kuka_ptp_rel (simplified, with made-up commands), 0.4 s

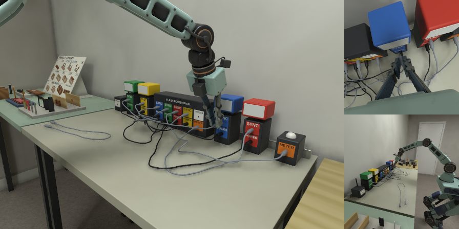R joints 22 44 5 69 7 43 -24, 728 -198 96, 43 0 -90, 1 -100 0, 11. Torso joints 222. Base. Camera 115 -565 312, 71 65 -27, 68 -74 2

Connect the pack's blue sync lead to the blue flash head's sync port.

PTP_REL {A1 -0.67, A2 1.86, A3 -0.30, A4 -3.38, A5 -0.25, A6 1.43, A7 0.68}
GRIP(0.0)
